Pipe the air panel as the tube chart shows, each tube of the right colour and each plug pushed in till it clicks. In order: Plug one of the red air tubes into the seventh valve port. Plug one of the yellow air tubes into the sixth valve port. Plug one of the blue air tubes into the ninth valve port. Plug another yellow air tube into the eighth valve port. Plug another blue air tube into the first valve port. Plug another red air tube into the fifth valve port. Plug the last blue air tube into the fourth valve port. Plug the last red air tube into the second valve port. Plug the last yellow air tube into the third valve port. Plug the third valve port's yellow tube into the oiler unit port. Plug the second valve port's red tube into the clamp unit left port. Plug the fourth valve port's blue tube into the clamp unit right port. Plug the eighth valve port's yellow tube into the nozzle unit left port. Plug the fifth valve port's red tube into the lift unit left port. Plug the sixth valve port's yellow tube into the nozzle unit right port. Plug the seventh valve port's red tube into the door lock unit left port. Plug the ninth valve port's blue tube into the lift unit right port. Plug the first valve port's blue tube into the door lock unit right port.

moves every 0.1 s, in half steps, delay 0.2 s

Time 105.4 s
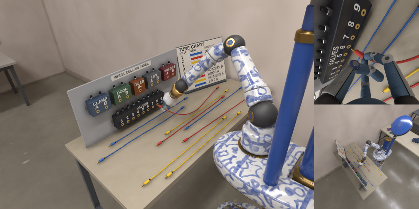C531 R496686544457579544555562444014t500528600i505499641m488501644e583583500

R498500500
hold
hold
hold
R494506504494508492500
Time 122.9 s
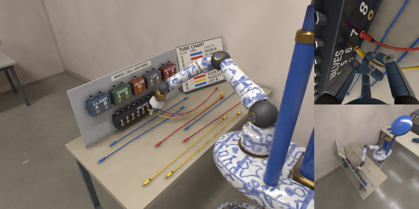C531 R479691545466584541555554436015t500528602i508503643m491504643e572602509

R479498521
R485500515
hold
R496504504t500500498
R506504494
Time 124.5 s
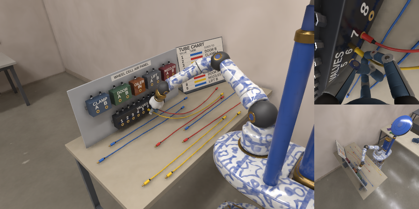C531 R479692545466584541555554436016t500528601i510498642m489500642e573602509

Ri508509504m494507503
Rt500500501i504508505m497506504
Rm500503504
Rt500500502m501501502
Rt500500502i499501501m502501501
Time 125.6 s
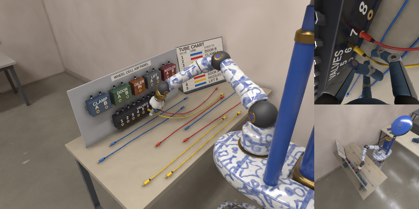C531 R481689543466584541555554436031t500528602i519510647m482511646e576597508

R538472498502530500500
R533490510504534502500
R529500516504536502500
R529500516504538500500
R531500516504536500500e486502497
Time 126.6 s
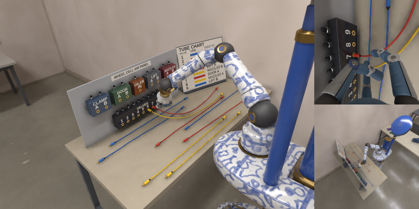C531 R499682548493581559510559420031t500528602i518510647m482511646e573590502

R527508516504536498500
R527510516504536498500
R525512517504536498500
R527512516504538498500
R527514514504538498500
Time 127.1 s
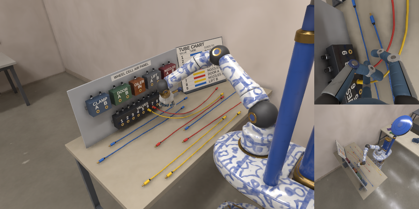C531 R507684552514578561484562423031t500528602i518510647m482511646e568594502

R527514516504536498500e481532509
R525514517504536498500
R527516520504536498500
R534528526504532498500
R538540532504526498500
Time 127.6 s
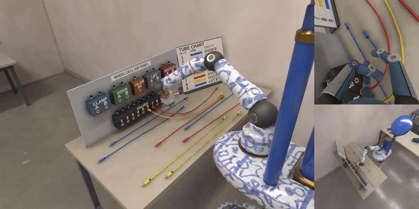C531 R515687557535576554460565435031t500528602i518510647m482511646e562602504

R532540530504516500500
R521532523
R511516511500500500500
R504504504
R500500500
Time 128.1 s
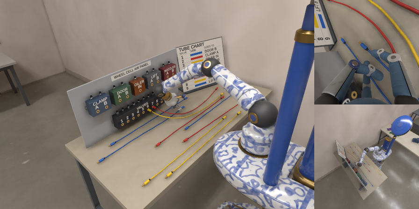C531 R523696563545574550451567444031t500528602i518510647m482511646e562609507

hold
hold
hold
R507514510
R513528519500498500500
R515530521
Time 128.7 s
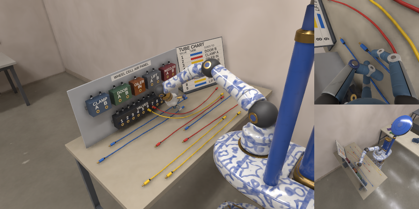C531 R523696564545574550451567444031t500528602i518510647m482511646e562609507

R515524519502498500500
R513522515
R511518511
R506510506i501502500m499501501
R504508504i502506502m498504503
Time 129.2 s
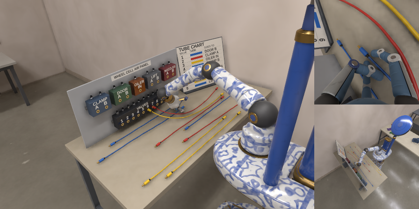C531 R527703568544574551452567444029t500528602i518509646m482510646e563613509

Ri504509503m496507504
Ri505512504m495510504
Ri490501500m510500500
Ri486496495m516495493
Rm516495492
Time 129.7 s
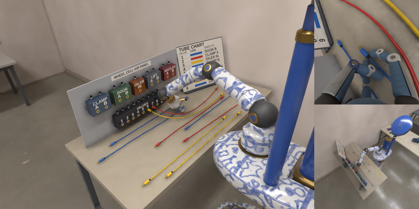C531 R527704569544574551452567444027t500528602i516508646m484508646e563613509

Ri495500499m507499496
Ri497504500m508500496
Ri498504501m509500496
Ri499504501m510499495
Ri500504501m510498495
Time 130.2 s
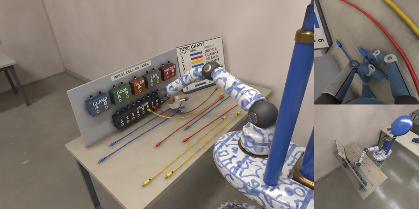C531 R527705569544574551452567444017t500528602i510505644m491504644e563614509

Rt500500498
Ri500505502
Ri500505502m509497496
Ri501505502m508497496
hold
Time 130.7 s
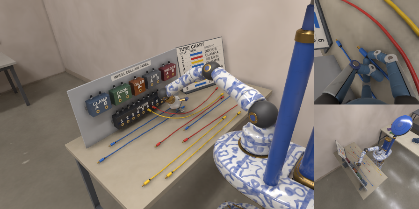C531 R527704569544574551452567444017t500528600i511505644m492504643e563614509

Rt500500501i502505502
Rm507497496
Rt500500502i503506503m506497497
Ri486496495m516494490
Ri483495491m516494489
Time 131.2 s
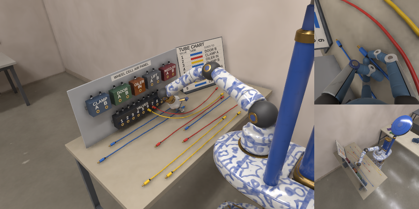C531 R527704569544574551452567444017t500528601i513504645m493503643e563614509

Rt500500498m514496490
Ri485498491m513498491
Ri485499492m513500492
hold
hold
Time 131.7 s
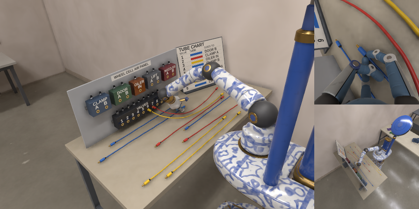C531 R528705569544574551452567444014t500528600i511502644m494500641e563614509

Rt500500501
Ri485498492m513500493
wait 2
R498472496500498502500
R495446490500496502500
R497440484500484500500
R503450478498470500500e540440494
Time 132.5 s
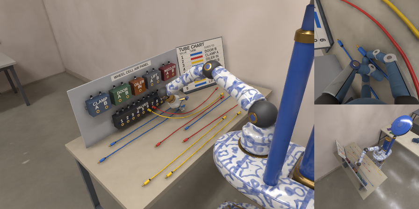C531 R527699568542574552452567443014t500528601i511502644m494500641e565609508

R507460476498464500500
R509466475498464500500
R507470478498464500500
R507472478498464500500
R507472480498462500500
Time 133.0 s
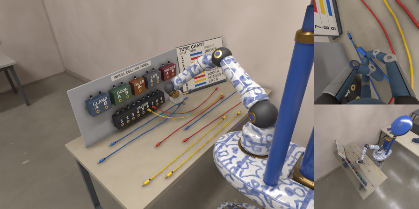C531 R527689563524575561472566430014t500528601i511502644m494500641e576593505

R503476480498462500500
R499480482498464500500
R497482484498464500500e541472488
R493484486498462500500
R493490488498462500500
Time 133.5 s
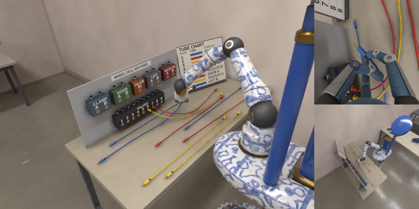C531 R527682557502576565498565424014t500528601i511502644m494500641e587582500

R487494489498462500500
R485496491498462500500
R486498493496462500500
R484498495496462500500
R482498495498462500500
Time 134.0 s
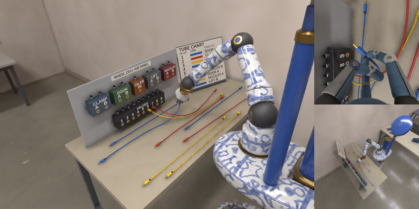C531 R523681554480577560525563427014t500528601i511502644m494500641e595578498

R482500495500464500500
R482500495498464500500
R478504499498464500500
R469514514498470500500e497520518
R462522528498480500500
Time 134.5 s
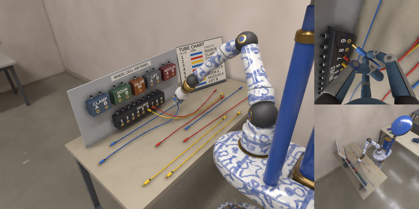C531 R517681553462578549549562438014t500528601i511502644m494500641e598578498

R464524532500488500500
R472520528
R485512517
hold
hold
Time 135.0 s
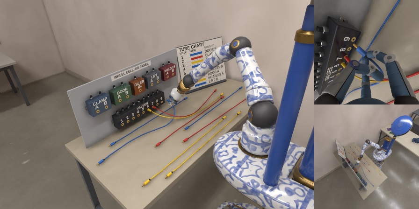C531 R509687560457579544555562444014t500528601i511502644m494500641e593585504

hold
R494508506492496492500
R487514513485492485500
R481516513481488483500
R485518513479488483500
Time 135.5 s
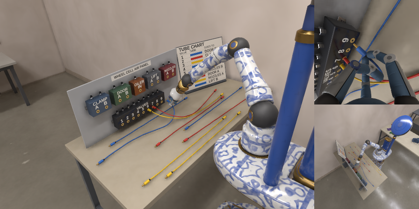C531 R508689561460583539560556442014t500528601i511502644m494500641e591587505

R483512515483490487500
R479508515489494491500
hold
R498500504
hold
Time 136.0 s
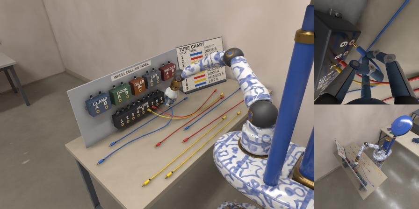C531 R504692564468591525569541440014t500528601i511502644m494500641e590601512

hold
hold
hold
hold
R500502500500492500500
R502502500500486500500
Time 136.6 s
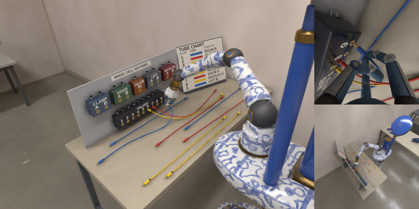C531 R504692564467591526569541440014t500528601i511502644m494500641e590600512

hold
hold
hold
R500500500
hold
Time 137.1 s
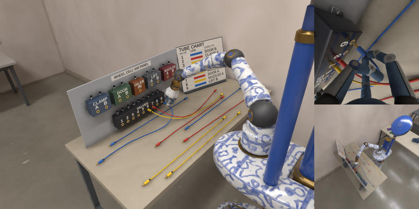C531 R504692564466591523572541445014t500528601i511503644m494500641e591602513

hold
hold
hold
R498500500502498500500
R496500502
R494500504500498500500
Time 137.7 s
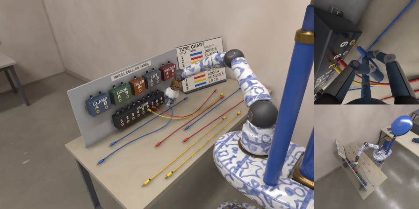C531 R504692564466591524573542445014t500528601i511503644m494500641e591602513

R492500506
R494498508
R494494508
R491492511
R485492515
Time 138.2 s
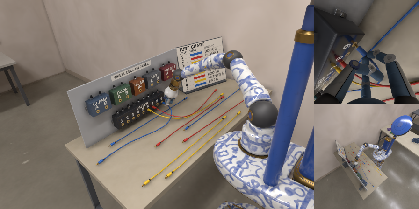C531 R502692565466591523573541446014t500528601i511503644m494500641e590604514

R481492519
R479492519
R479496521t500500498
R479498519t500500499i486489491m514492491
R485500513
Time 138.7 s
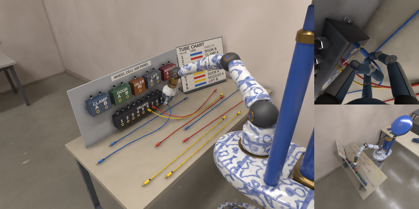C531 R499690569466591523573541446019t500528601i510510645m493507643e586607514

R491502511t500500501i486488491m514491491
R498502502t500500502
R506502494
R511506487m514492491
R513508483
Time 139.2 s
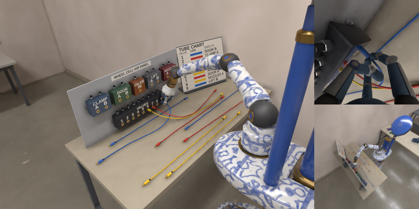C531 R499691569466591523573541446018t500528602i510509645m493505643e587606514

R511504487
hold
hold
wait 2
Ri507504499m492505500
hold
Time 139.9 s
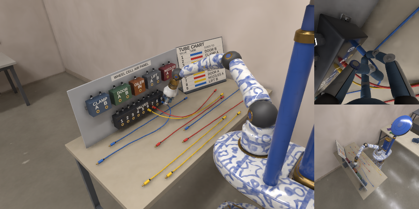C531 R501692567465591524573542446014t500528602i511501644m494498641e589604514

Ri507505499m493505499
R500500500i509507501m489507503
Ri504506503m492507505
Rt500500498i501504503m496506505
Ri498502503
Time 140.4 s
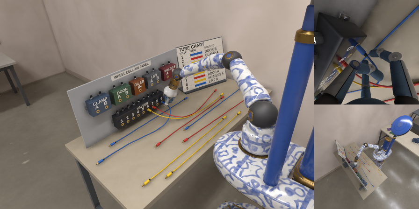C531 R501692567466591523573542446030t500528602i520508643m482506643e589604514

Rm501502502
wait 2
Rt500500501
Rt500500502
R502496498t500500502
R511476487
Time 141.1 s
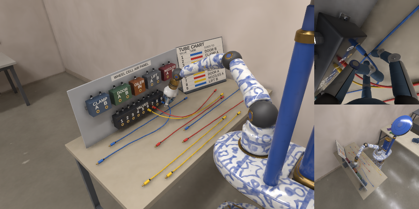C531 R501692567466591523573542446031t500528601i518510646m482510647e589604514

R523456477502502498500
R540450466504510498500
R550456457504520500500
R556474459504528502500
R556492465504534502500
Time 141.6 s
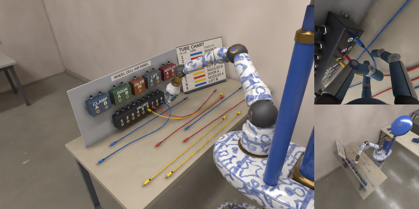C531 R509682560468590529569543442031t500528602i518510646m482510647e595590507

R552502469504536502500
R552502467504538502500
R554502467504538502500
R554502467504538502500
R552502469504538502500
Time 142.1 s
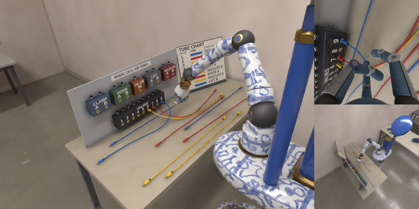C531 R524681551477588542545548425031t500528602i518510646m482510647e592573492

R552502469506538502500
R552504469506538502500
R552506467506538500500
R552508467506538500500
R550508469506538500500
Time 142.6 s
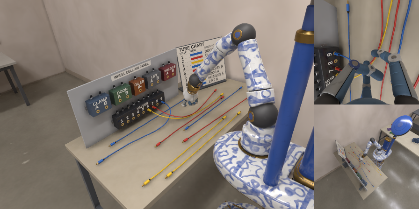C531 R539681543491584553516554417031t500528602i518510646m482510647e588565481

R550508469506538500500e496496494
R552508469506538498500
R552510469506538498500
R550512469504538498500
R550514469504538496500
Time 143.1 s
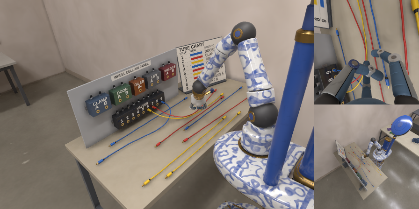C531 R553683535510581558487559420031t500528602i518510646m482510647e586563478

R550514469506538496500
R548512469506538496500
R548512469506538496500
R550514469506538498500
R552516473506538498500
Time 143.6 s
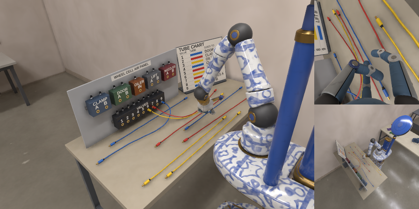C531 R567686526532577555463563432031t500528602i518510646m482510647e583565480

R555526483504534498500
R556538497504530496500e499532544
R545540509502518498500
R529532514
R513518509500502500500
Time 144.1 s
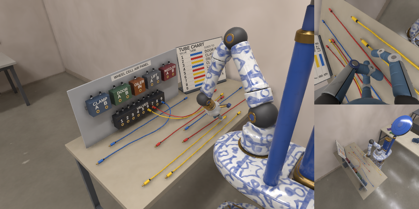C531 R582694523548574547447567448031t500528602i518510646m482510647e581571488

hold
R500500500
hold
hold
hold
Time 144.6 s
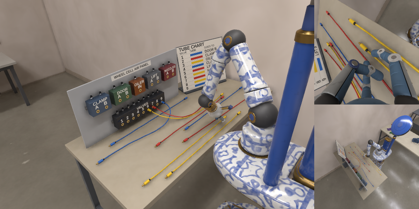C531 R584696524548574546447567448031t500528602i518510646m482510647e581573490

R508512508500498500500
R519526517
R521528519500498500500
R517522515
R513518511
R511516509
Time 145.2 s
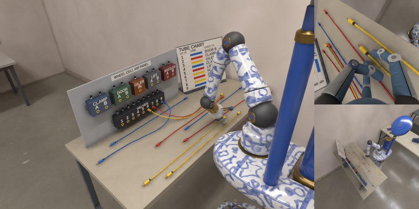C531 R587701528548574547448567447031t500528602i518510646m482510647e582577494

R506510506
Ri501503502m499504501
Ri502506503m498507502
Ri503509504m497510503
Ri490500500m510500500
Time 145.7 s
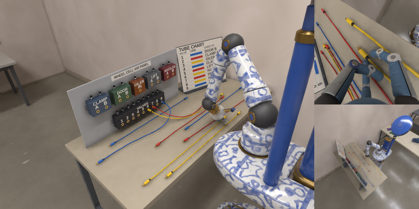C531 R589703529547574547447567448028t500528602i517508645m483508646e582578496

Ri484495493m514496495
hold
Ri492497495m506500498
Ri492499496m506502499
Ri490499496
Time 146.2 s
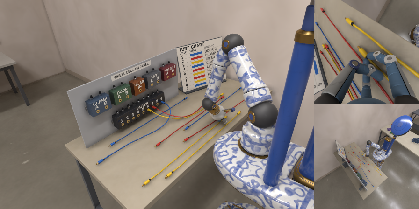C531 R589704529547574547447567447017t500528602i509505643m489505644e582579496

Rt500500498i490498495m508502498
hold
hold
hold
hold
